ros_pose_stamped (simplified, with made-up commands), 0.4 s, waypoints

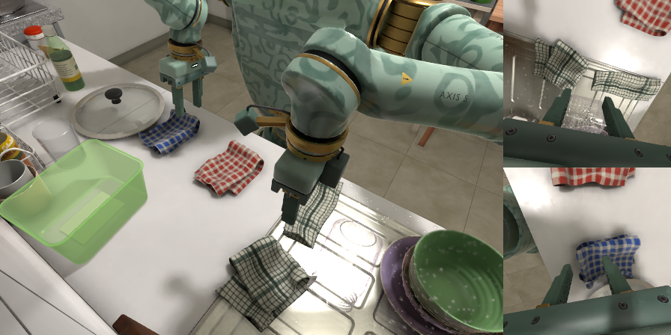R 377 -125 374, 14 1 -99, 99 -1 14, 48. L 512 238 442, 0 0 -100, -100 -7 0, 50. Base. Camera 770 325 810, -55 -37 -75, -58 82 2
right_pose: {position: {x: 0.3770, y: -0.1252, z: 0.3739}, orientation: {x: 0.708, y: 0.703, z: 0.052, w: 0.044}}
right_gripper: {position: 0.0479}
left_pose: {position: {x: 0.5124, y: 0.2376, z: 0.4417}, orientation: {x: -0.733, y: 0.681, z: -0.003, w: 0.001}}
left_gripper: {position: 0.0503}
base: {forward: 0.0000, left: 0.0000, turn_left: 0.000}

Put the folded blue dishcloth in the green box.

right_pose: {position: {x: 0.3792, y: -0.1503, z: 0.3711}, orientation: {x: 0.708, y: 0.703, z: 0.051, w: 0.045}}
left_pose: {position: {x: 0.5124, y: 0.2377, z: 0.4417}, orientation: {x: -0.733, y: 0.681, z: -0.002, w: 0.001}}
base: {forward: 0.0000, left: -0.0001, turn_left: 0.000}
